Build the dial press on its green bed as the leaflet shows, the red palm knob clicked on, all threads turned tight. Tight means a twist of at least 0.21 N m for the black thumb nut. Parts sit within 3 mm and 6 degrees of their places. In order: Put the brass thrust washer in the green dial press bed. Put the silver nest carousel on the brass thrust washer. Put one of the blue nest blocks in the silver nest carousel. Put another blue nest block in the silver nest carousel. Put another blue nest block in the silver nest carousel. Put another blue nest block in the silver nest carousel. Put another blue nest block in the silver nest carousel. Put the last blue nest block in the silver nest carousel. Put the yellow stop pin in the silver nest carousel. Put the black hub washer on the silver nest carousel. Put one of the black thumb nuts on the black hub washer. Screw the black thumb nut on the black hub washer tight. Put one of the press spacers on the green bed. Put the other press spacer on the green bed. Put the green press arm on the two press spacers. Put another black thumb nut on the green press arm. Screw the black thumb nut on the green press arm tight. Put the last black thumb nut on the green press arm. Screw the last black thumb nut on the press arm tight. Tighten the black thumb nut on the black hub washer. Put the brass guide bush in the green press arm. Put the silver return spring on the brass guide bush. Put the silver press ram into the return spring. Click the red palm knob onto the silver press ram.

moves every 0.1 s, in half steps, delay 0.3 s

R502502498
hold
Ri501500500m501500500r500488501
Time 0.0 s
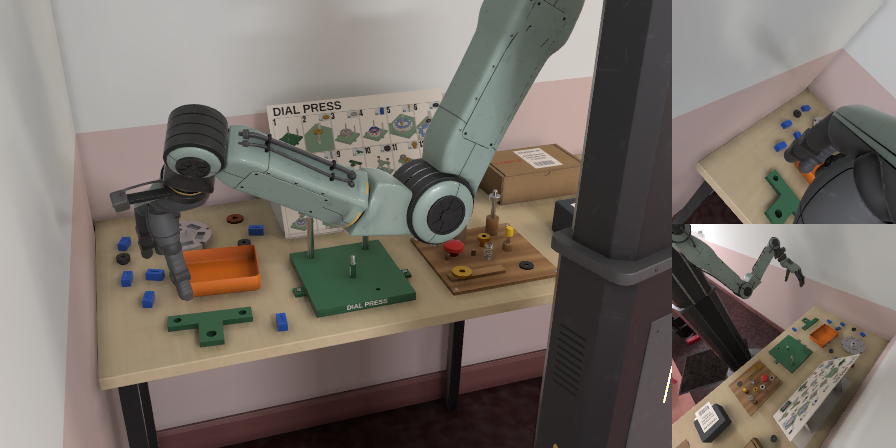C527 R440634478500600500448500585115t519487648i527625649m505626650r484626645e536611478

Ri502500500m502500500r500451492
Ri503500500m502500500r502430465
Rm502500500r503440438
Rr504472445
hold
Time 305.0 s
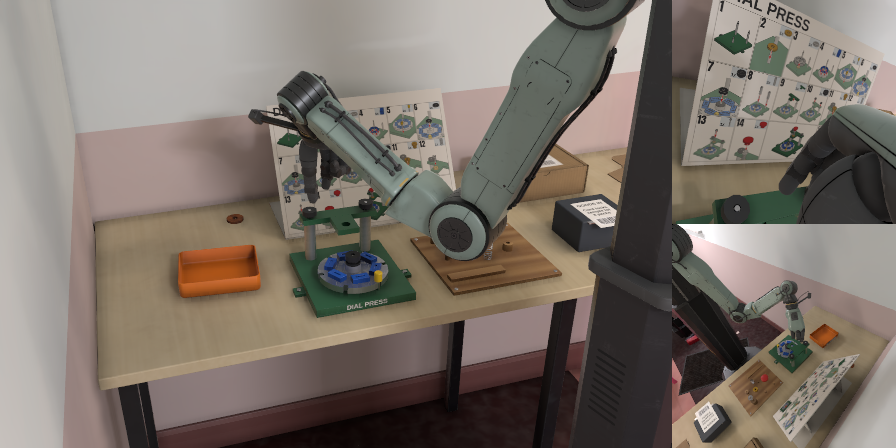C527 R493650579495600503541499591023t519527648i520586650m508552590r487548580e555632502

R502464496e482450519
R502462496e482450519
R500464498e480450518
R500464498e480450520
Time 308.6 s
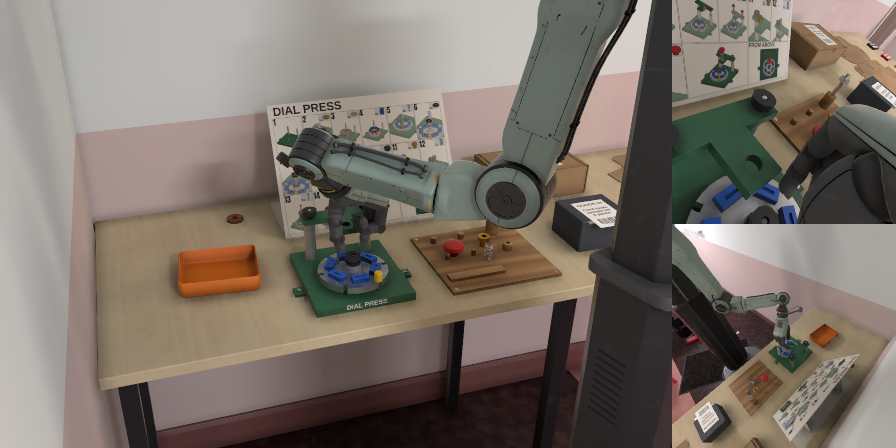C527 R509672564493599508577500563023t519527648i520586650m508552590r487548580e569613491

R500524496
R500516498
R502508498
hold
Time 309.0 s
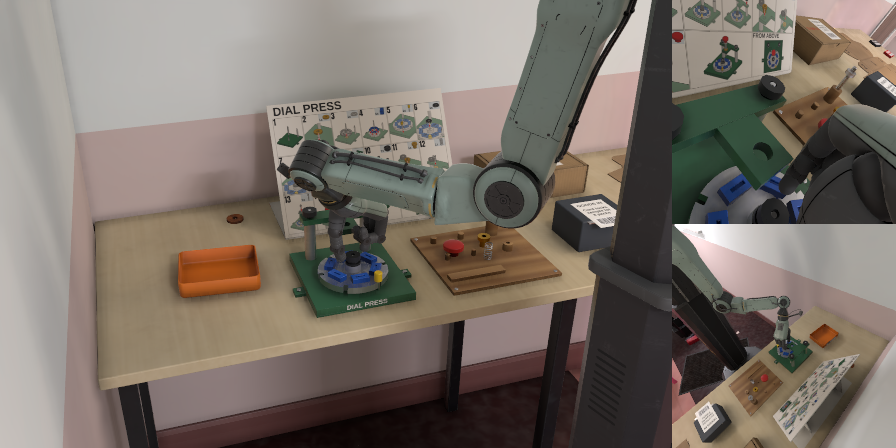C527 R509678564494600508577500563023t519527648i520586650m508552590r487548580e569613491

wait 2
Rt500502500i500498500
Rt500504500i500497500
hold
Rt500503500i500497500
Rt500503500i500497500
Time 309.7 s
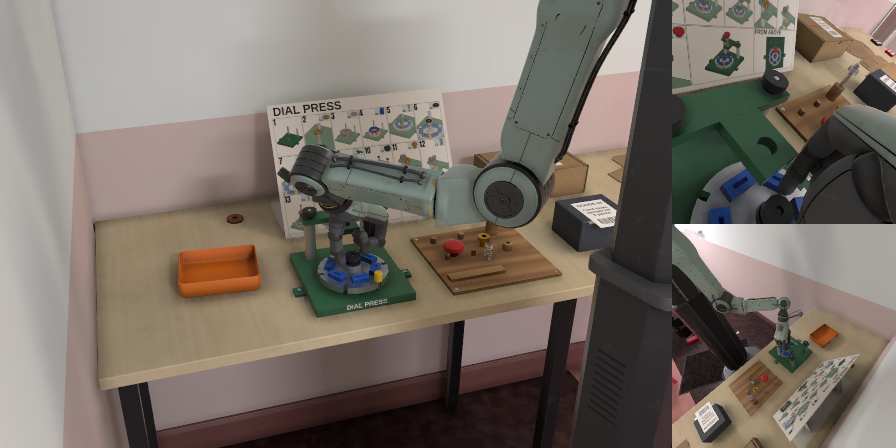C527 R509680564493599508577500563023t519527648i520586650m508552590r487548580e569613491

Rt500503500i500497500
Rt500503500i500496500
Rt500503500
Rt500503500i500496500
Rt501504499i501495499m500500499
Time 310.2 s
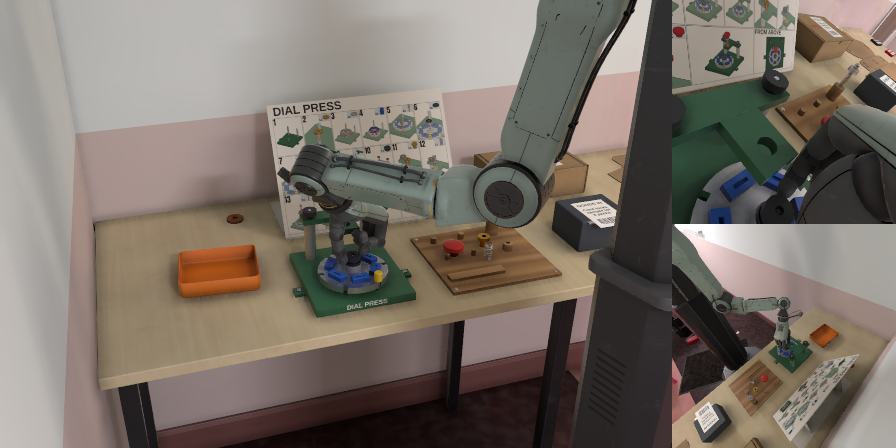C527 R509680564493599508577500563016t519532648i520582650m508552590r487548580e569613491

Rt502517495i503483495m500500497r500501497
Rt503530489i505471489m500499496r500500496
R500500498500508500500t503533488i505469488m500500496
R500500498500522500500t504533488i505468488m500500496r500500497
R502500496500532500500m500500496r500500497
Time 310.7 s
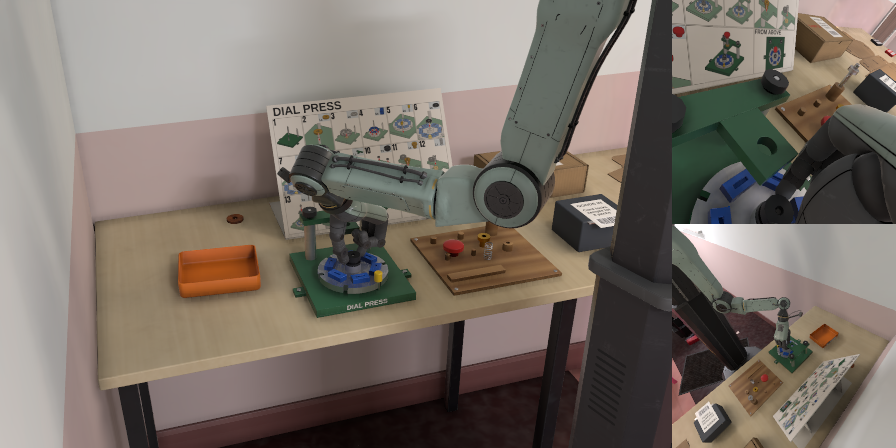C527 R509680564493599508577500563011t520535648i521578649m508552588r487549578e569613491

R503500494500534500500m500500496r500500497
R501500494500530500500t508533487i504469487m500500496r500501497
R502500496500520500500t509533488m500500496r500501497
R502500496500514500500
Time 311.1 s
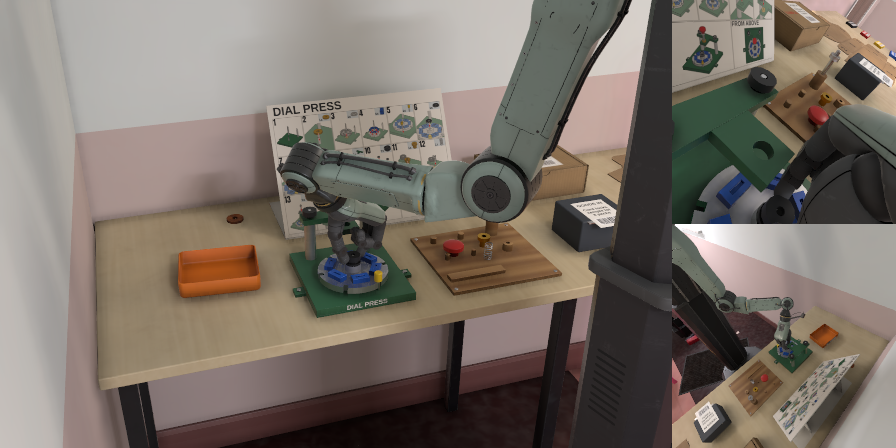C527 R509680564495599509587500549010t516536648i523577650m508552583r487548574e565611494

R502500496500512500500t511532488m500501497r500501497
R502500498498510500500t511529489i499471488r500501497
R502500498498510500500t511531488i499470487m500501498
R502500496500518500500t512532487i501469486m500501499r500502499
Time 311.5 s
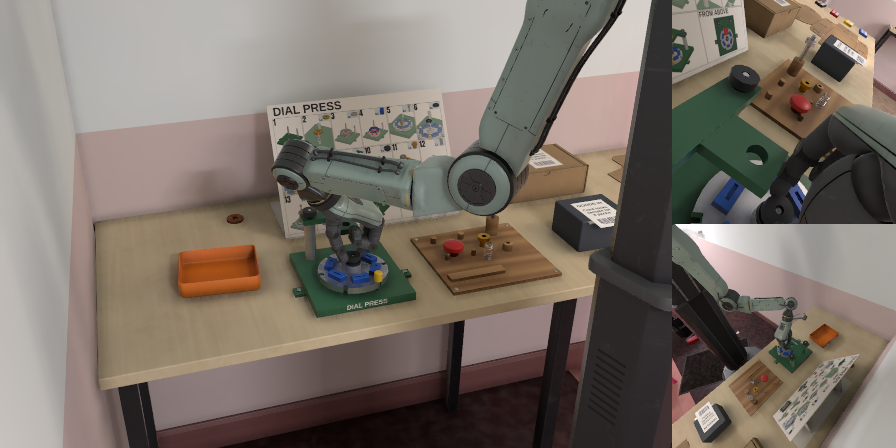C527 R508680564496599510594500535009t515537648i527577650m508552578r487549570e560610496

R501500492500526500500i505470488
R500500496500532500500
R500500496500534500500
R500500498500530500500
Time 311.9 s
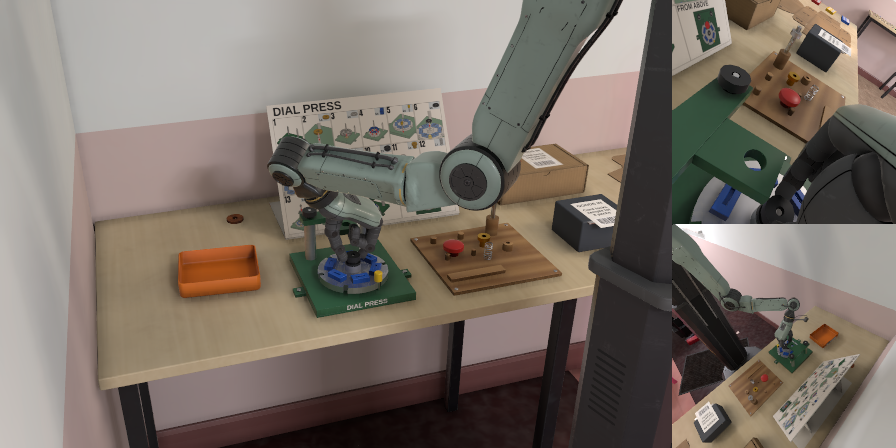C527 R509680564497599510597500524009t518536648i521576649m508554576r487551568e557609499

R500500496498520500500
R500500496498514500500t513532488
R500500496500512500500
R500500496500512500500t515532488
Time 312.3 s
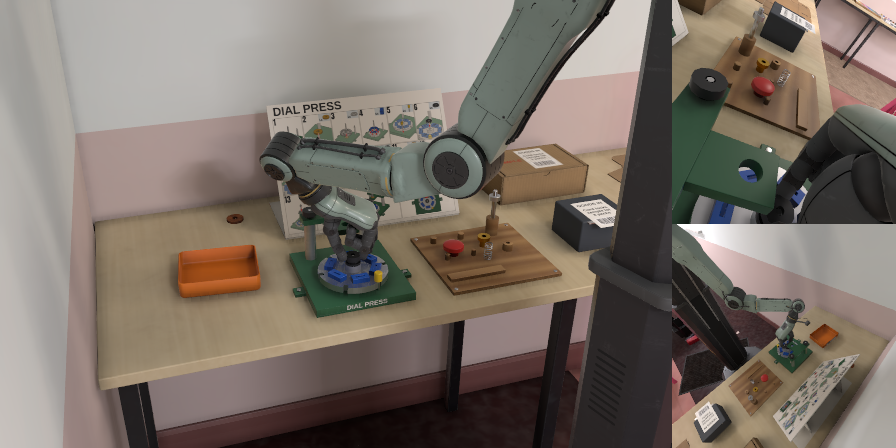C527 R509680564500599511600500502009t515537647i521576649m508554576r487552568e552606503

R500500496500514500500
R502498496500496500500
hold
Rt516532487
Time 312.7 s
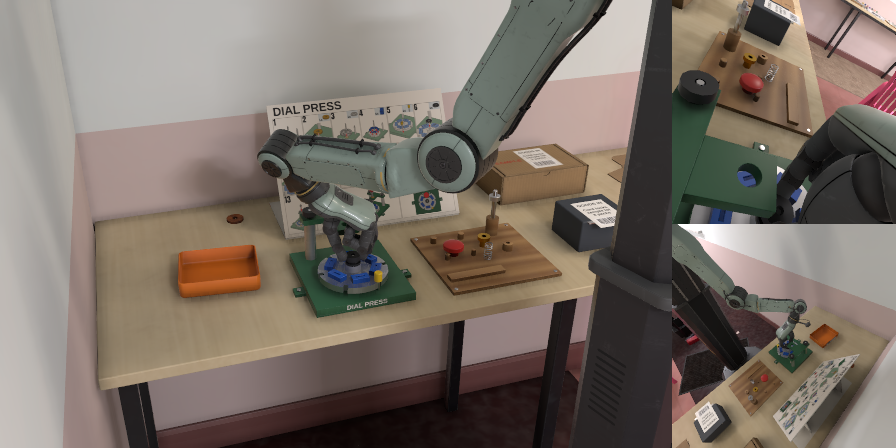C527 R509680564501599510600500493009t515537647i522576649m508554576r487552568e550605505

R502500498
hold
R502498498500506500500
R502498498500512500500t517532487
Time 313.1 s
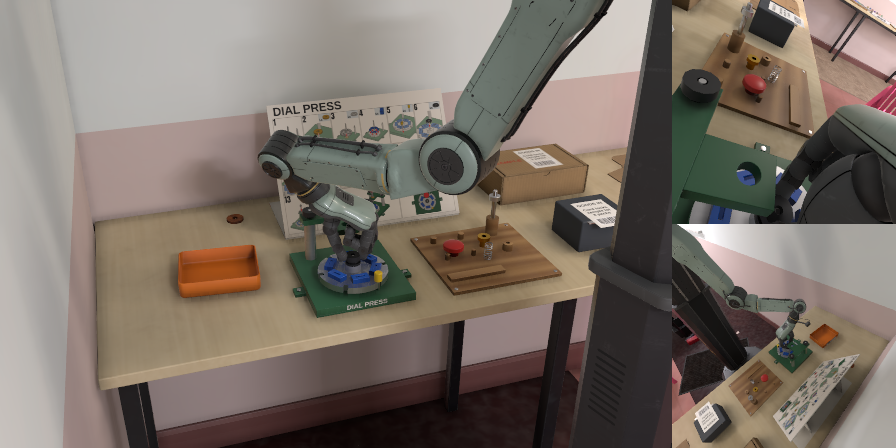C527 R509680564501599510600499497009t516537647i522576649m508554576r487552568e550605505

R502500498500518500500
R502498498502522500500
R502498496500520500500
Rt518533487
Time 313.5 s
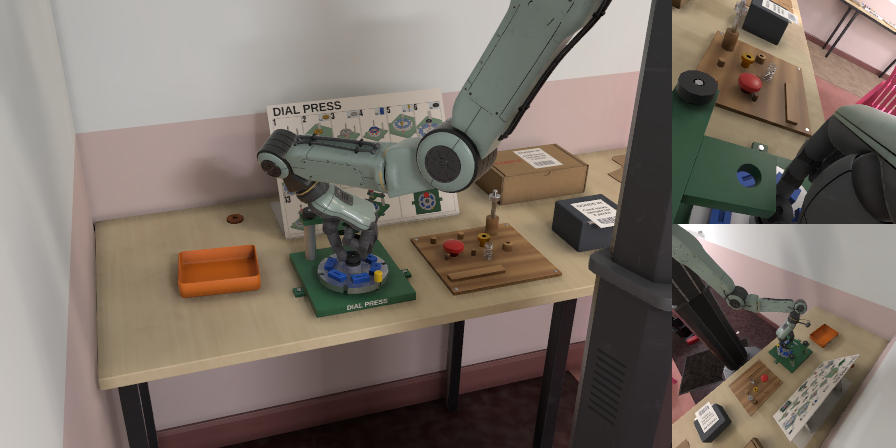C527 R509680564501599510600499492009t516537647i523576649m508554576r487552568e550605505

hold
hold
Rt519533486
hold
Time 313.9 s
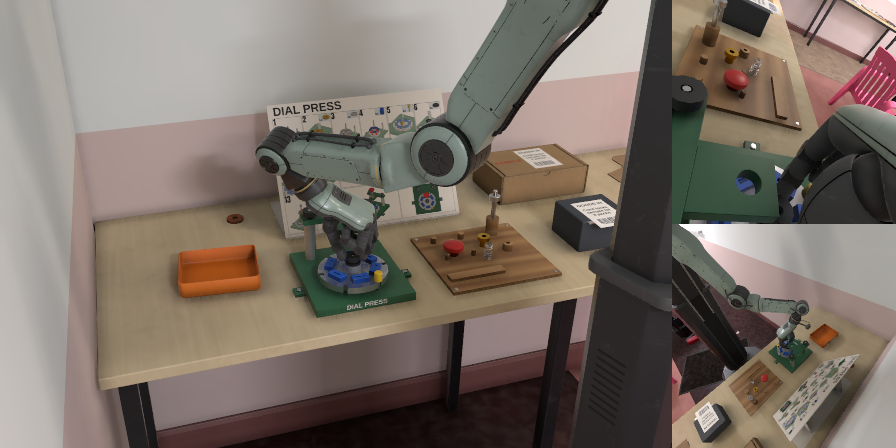C527 R509680564503599510599499483009t516537648i523576650m508554576r487552568e548603508

hold
Rt520533486i503471488
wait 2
Rt513523493i502481494
Rt503506499i501495499
Rt499500500i501500500
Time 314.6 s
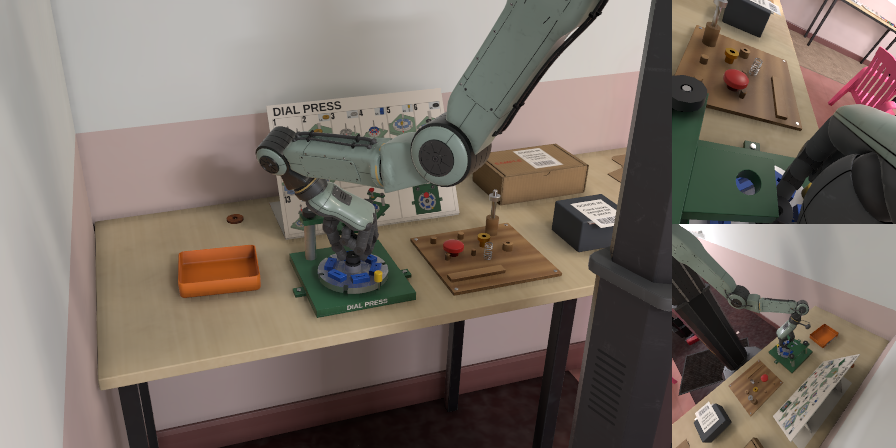C527 R509680564503599510599499483010t517536648i521576649m508554576r487552568e548603508

Ri501501500
Rt501500500
Rt502500500i500501500
Rt501497500i499503500
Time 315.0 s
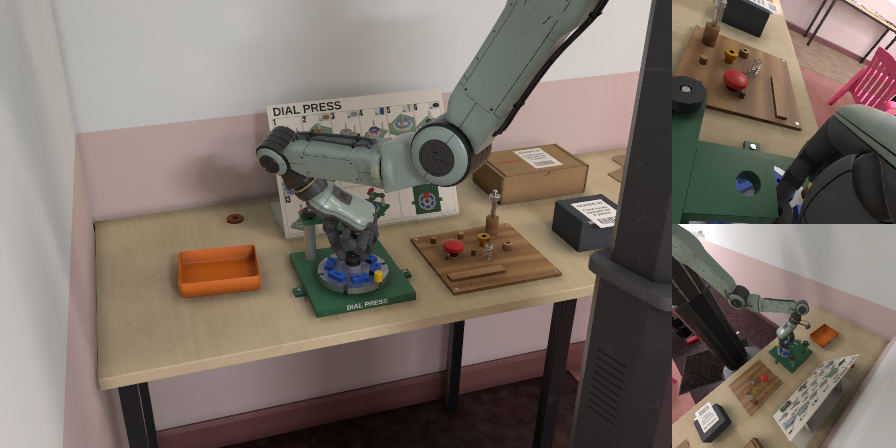C527 R509679564503599510598499483012t516535648i522577650m508554576r487552568e548603508

Rt503493500i498506500m500499505r500498504
Rt504492500i498507500m500500507r500497507
Rt503496500i499503500m500500507r500497508
R502498498502496502500m500500507r500499506
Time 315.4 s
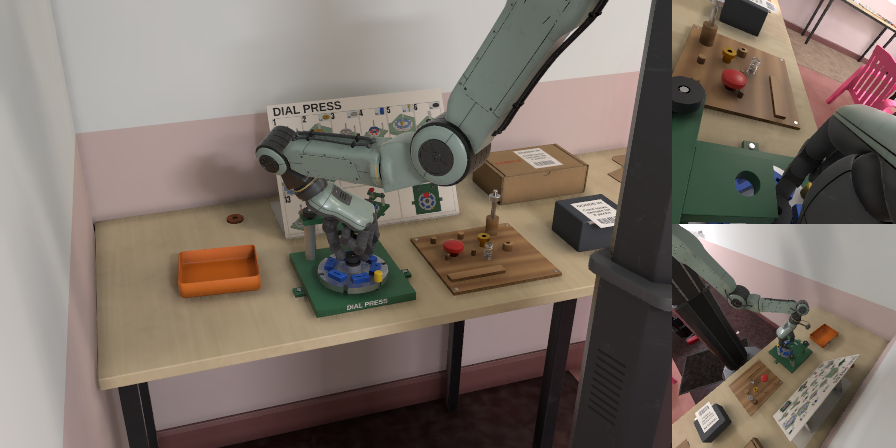C527 R509679564503599510598499482015t516533648i521581650m508554576r487552568e548603508

R502498498502480500500i500498500m500499506r500499505
R504500496500468500500t500501501
R504498496500462500500
R502494496502462500500m500500502r500500501
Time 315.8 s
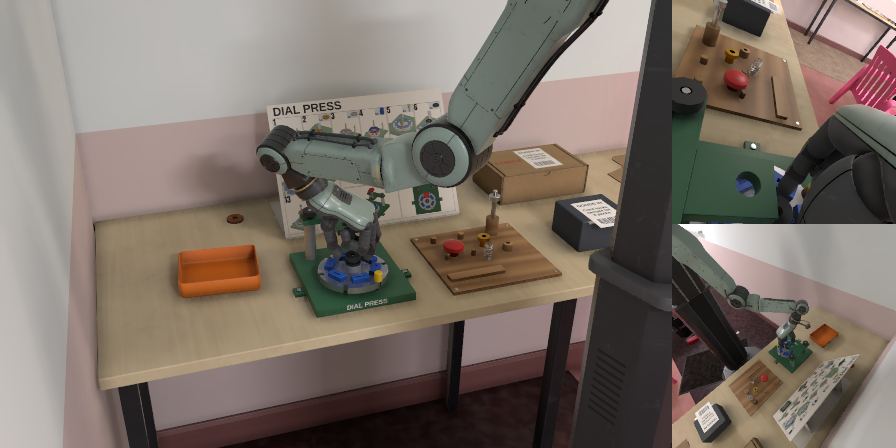C527 R509679564502599510599500485023t519527648i520585650m508553585r487549577e548603507

R502490496502462500500
R502488498500462500500
R502484498500464500500
R504482498502468500500
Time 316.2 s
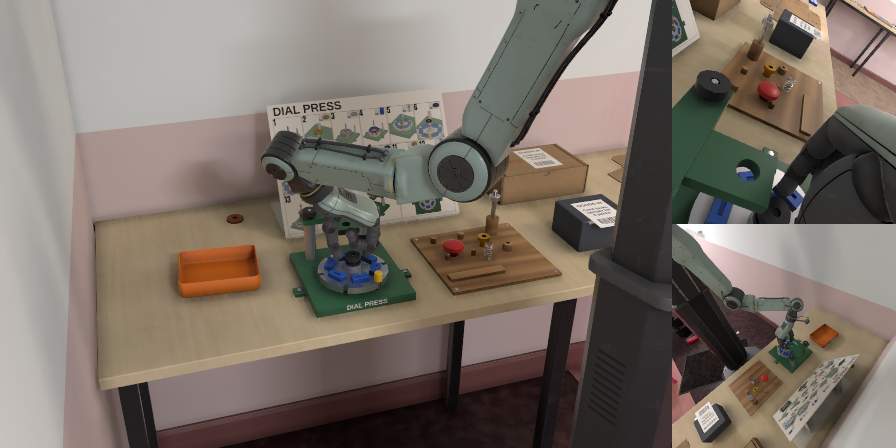C527 R509678564499599510599500514021t519528649i520584650m508552589r487548579e553607502

R502486496502482500500
R502492496
hold
hold
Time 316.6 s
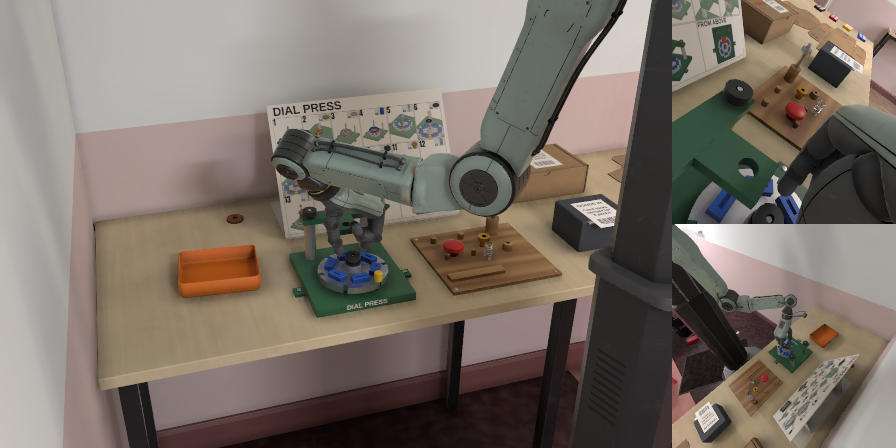C527 R509674564496599510592500539021t519528649i520584650m508552590r487548580e561610496

hold
hold
Ri500501500
Rt500494501i500509502m499500508
Rt500480502i500521502m498505528
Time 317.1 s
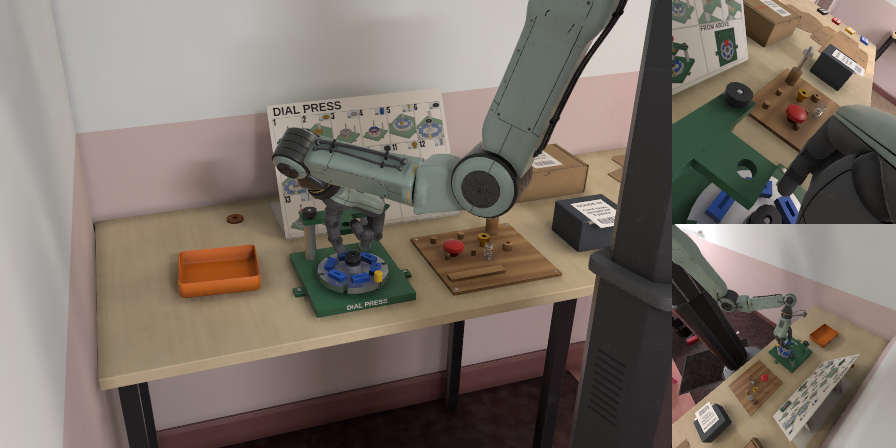C527 R509674564496599510592500539021t519528649i520584650m508552590r487548580e561610496

Rt500468500i508533500m498539553
Rt500466497i508529498m499565550
Ri506518497m502560528
Ri505508498m502539506
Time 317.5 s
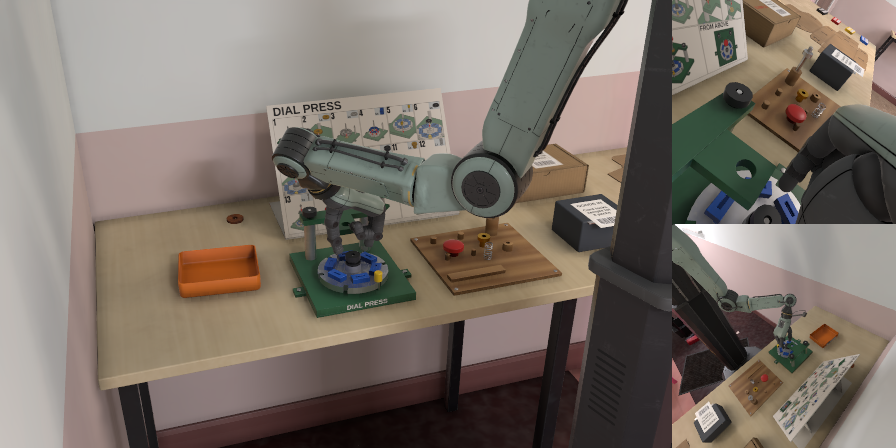C527 R509674564496599510592500539033t519521650i520594652m507552600r487548580e561610496

Rm501517500
Ri502504499
Rt500502501i501501500m500499500
R507500495t500508501i500497500m500494500
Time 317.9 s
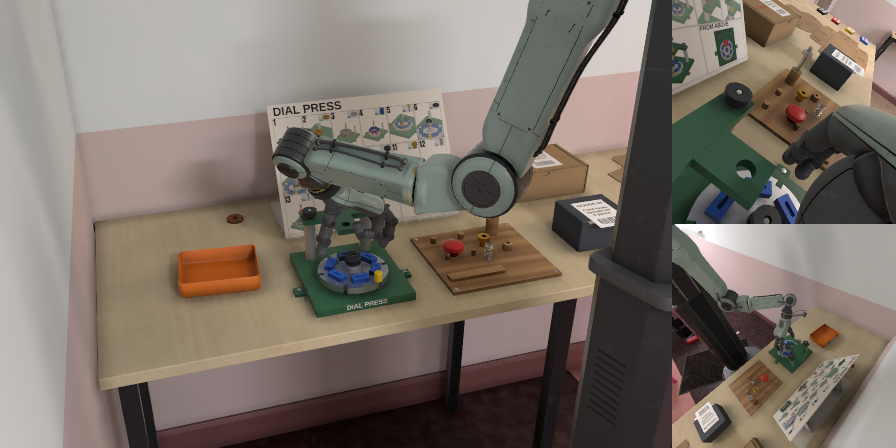C527 R509674564496599510592500539112t519488648i528621650m508618650r487548580e561610496

R517500489t500512501i500492500m500491500
R533500489t500513501i500491500m500490500
R551498496498500500500t500511500i500491500m500489500
R568498506t500511500i500490500m500489500
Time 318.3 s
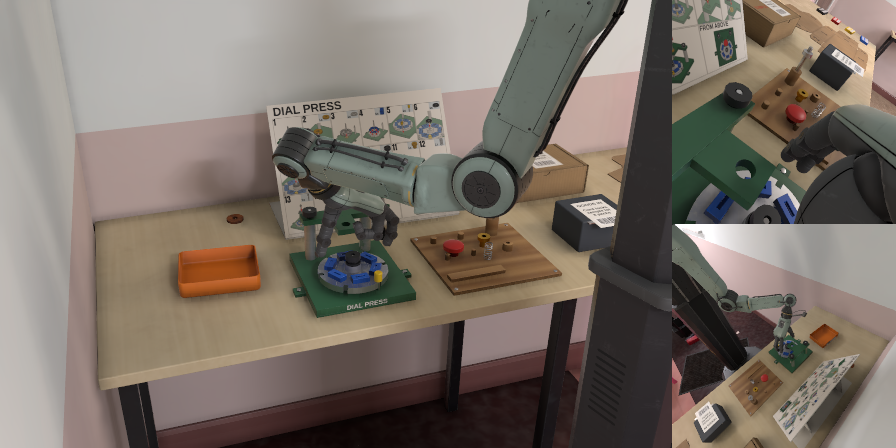C527 R509674564496599510592500539113t519490648i531622650m508623650r487548580e562611495

R579498515498498498500t500511500i500489500m500489500
R585498520498498498500t500511500i500490500m500489500
R586498526498500498500t500510500i500490500m500489500
R586500530498500498500t500509500i500490500m500489500
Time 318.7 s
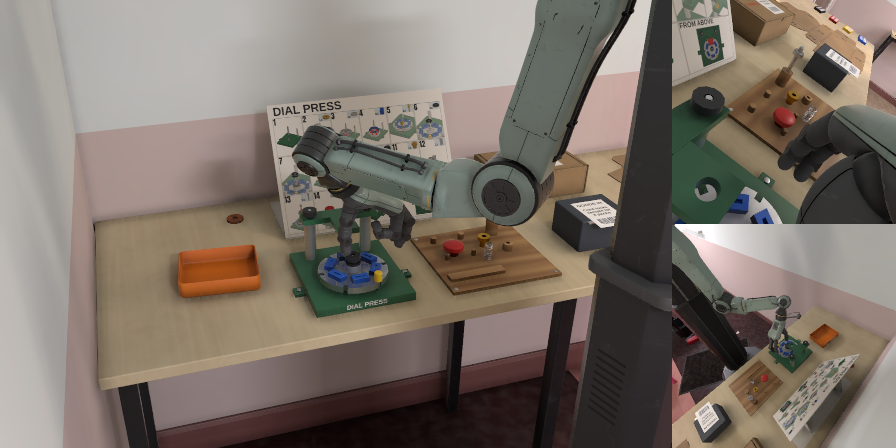C527 R520673563496600509592500539085t519506649i531610650m508609650r487548580e570613492

R583500533498500498500t500509500i500489500m500489500
R583500535498500498500t500508500i500489500m500489500
R581500539498500498500t500507500i500495500m500495500
R581502541t500503500i500495500m500496500
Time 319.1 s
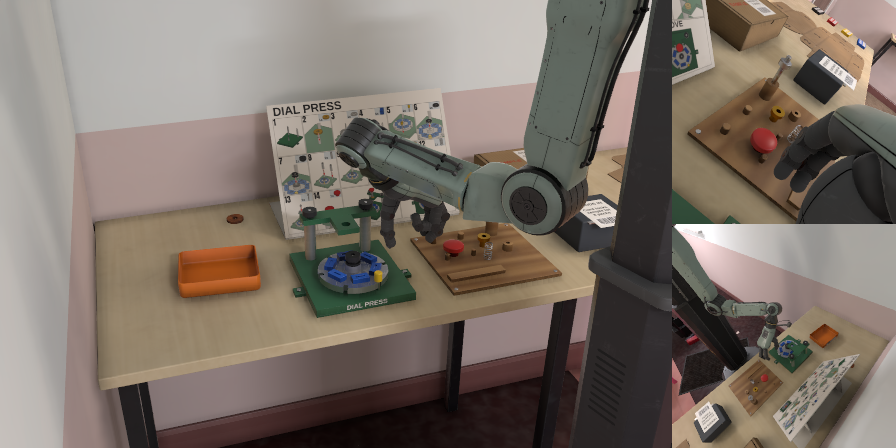C527 R539673569497600506592500540058t519518649i531596650m508595650r487548580e580614487

R580500545498500498500t500499500i500499500m500499500
R578502547498500496500t501508498i500493499m500494499r500500499
R572504551t500502500i500499500m500499500r500501500
R564506550500500498500t501508499i500496499m500497499r500500499
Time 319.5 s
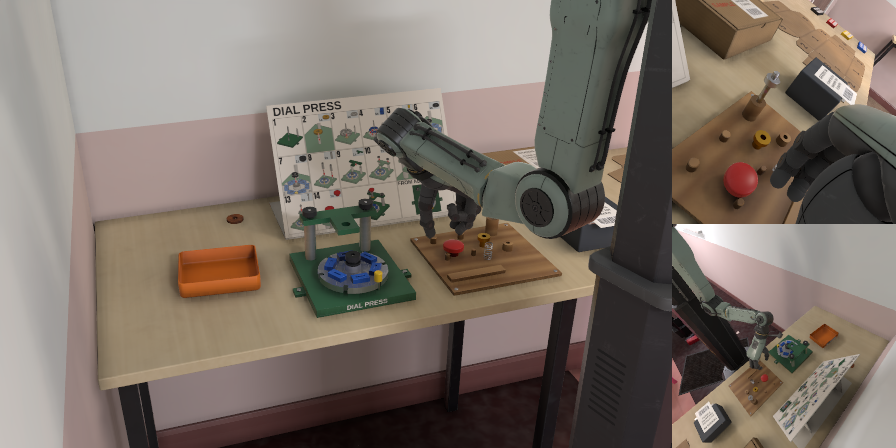C527 R557672578497600503592501540041t519527649i531587650m508586650r487548580e584615485

R554506547498500498500t500498500i500502500m500502500r500500501
R541508540t500498500
R529510537
R518512528500500498500
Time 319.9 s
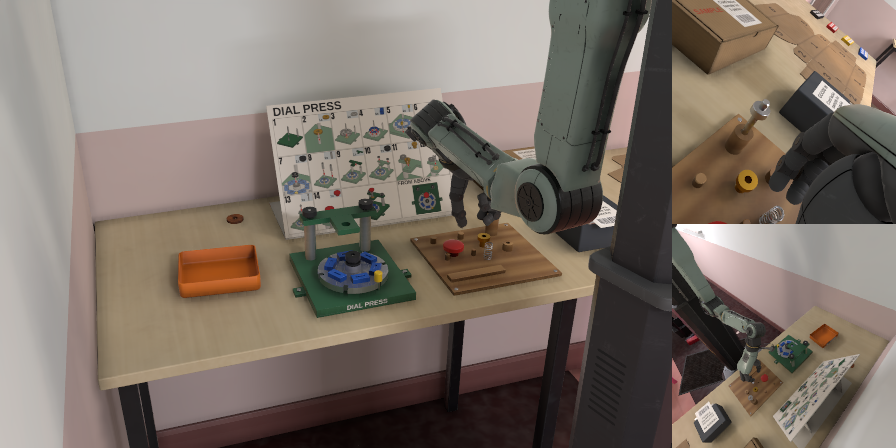C527 R573673588498600501592501540033t520530648i531583650m508583650r487549579e584614488

R506508521
R501506510
hold
hold
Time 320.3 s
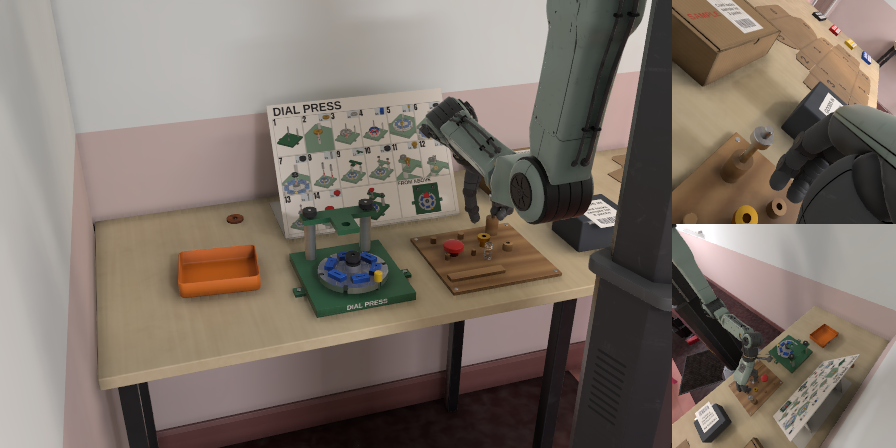C527 R580675596499600500592501540036t520529648i531584650m508584649r487548580e582614494

hold
hold
hold
R500504498
